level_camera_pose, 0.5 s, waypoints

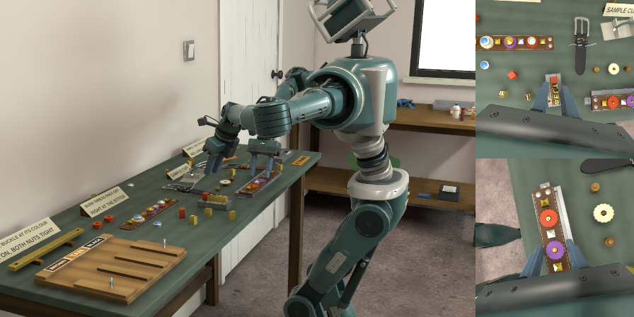R 78 589 1922, -17 90 -40, -91 1 41, 45. L -81 508 1698, -34 90 27, 61 0 79, 23. Base. Camera 632, 0 27 96, 100 0 0
R520647730483590460409501541045 L480627675466590527561500579023 B500500500

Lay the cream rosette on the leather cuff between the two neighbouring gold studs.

R495644731482590461409501543048
